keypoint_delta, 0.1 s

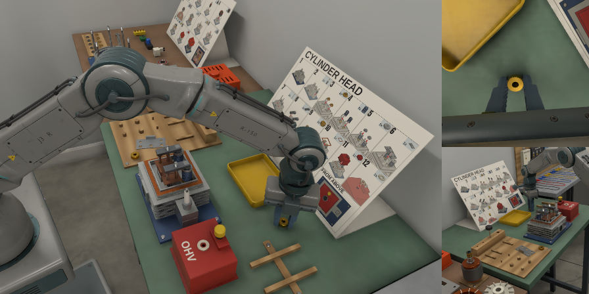R 181 639 476, 0 100 0, 98 0 -18, 22. Base. Camera 1454, 3 66 75, 100 -5 0

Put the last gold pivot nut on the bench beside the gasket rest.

R499500499486500503516500498 B500500500
